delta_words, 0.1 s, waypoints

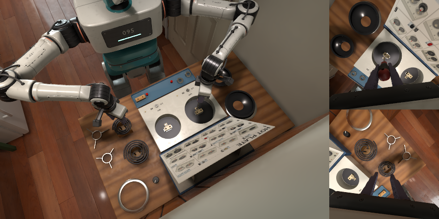R -224 836 291, 0 100 1, -91 0 41, 45. L 165 851 411, 0 100 0, -20 0 -98, 32. Base. Camera 1809, -1 93 38, 100 1 0

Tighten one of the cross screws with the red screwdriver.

R right 0 tipaway 0 L right 1 up 3 ccw 18 close 9 B500500500
